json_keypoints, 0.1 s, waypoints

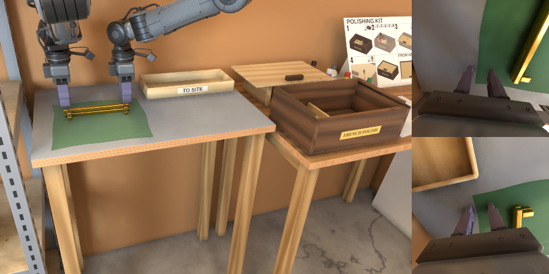R 367 -44 875, 0 0 -100, -96 28 0, 34. L 420 134 881, 0 0 -100, -96 28 0, 35. Base. Camera -614 392 1354, 67 -54 -51, -59 -80 6
{"right": {"points": [367.6, -43.3, 995.1, 393.3, -51.0, 875.0, 341.0, -36.0, 875.2]}, "left": {"points": [419.5, 133.6, 1001.5, 393.4, 141.3, 881.5, 445.8, 126.2, 881.5]}, "base": [0.0, 0.0, 0.000]}

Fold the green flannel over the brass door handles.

{"right": {"points": [365.3, -42.4, 988.8, 391.3, -50.6, 868.8, 339.0, -35.4, 868.8]}, "left": {"points": [418.3, 133.4, 989.9, 392.7, 141.1, 869.8, 445.1, 125.9, 870.0]}, "base": [0.7, -0.3, 0.000]}
